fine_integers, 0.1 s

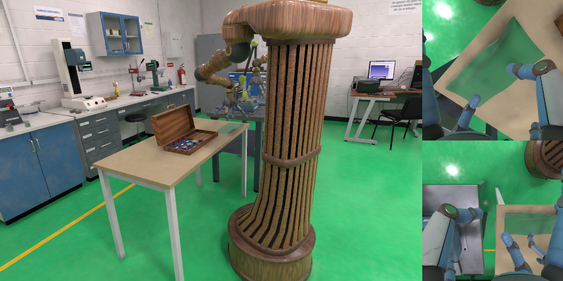R 592 -491 251, 0 0 -100, 38 93 0, 60, tips 0 -40 179, 146 0 157, 0 40 178, -147 0 157. L 637 -219 104, -1 0 -100, -40 92 1, 84, tips 0 52 179, 146 0 157, 0 -52 179, -146 0 157. Base. Camera -815 1125 641, 74 -57 -35, -62 -78 -4
59165,-49111,25124,-6001,-30824,75,6025,0,-3974,17877,14570,2,15725,16,4011,17847,-14653,2,15694,63748,-21926,10438,6372,-30672,-57,8417,0,5185,17899,14606,-36,15738,33,-5192,17929,-14636,0,15714,0,0,0

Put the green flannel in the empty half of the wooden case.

59182,-49156,25096,-5999,-30820,59,6006,0,-3971,17845,14574,2,15720,15,4022,17842,-14589,2,15724,65293,-23172,8800,6241,-30766,26,8450,0,5216,17894,14613,-37,15731,33,-5204,17923,-14629,0,15721,0,4,2
